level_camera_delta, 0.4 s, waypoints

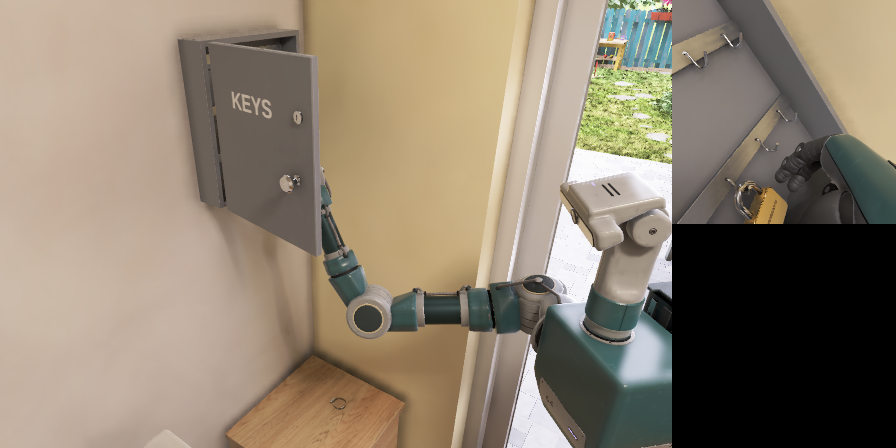R -188 413 1128, -84 32 44, 46 -2 89, 54, tips 15 12 124, 24 81 125, 6 81 126, -10 40 65, -22 39 59. Camera 1761, 0 45 89, 100 0 0

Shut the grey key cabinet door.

R540497474500500500501t500500500i500500500m500500500r500500501l500500500
